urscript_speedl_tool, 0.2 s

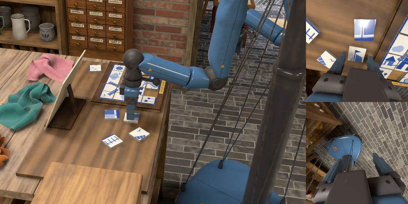R 430 922 1807, 0 100 0, 57 0 82, 94. L -35 931 1317, 0 100 1, 9 -1 100, 66. Base. Camera 983, 3 56 83, 100 -5 0

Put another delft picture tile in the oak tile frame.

speedl(in_tool([0.000, 0.000, 0.000, 0.00, 0.00, 0.00]), a=5) # right
rq_move(0) # right
speedl(in_tool([-0.002, -0.008, 0.001, 0.00, 0.00, 0.00]), a=5) # left
rq_move(77) # left
set_base([0.000, 0.000, 0.00])
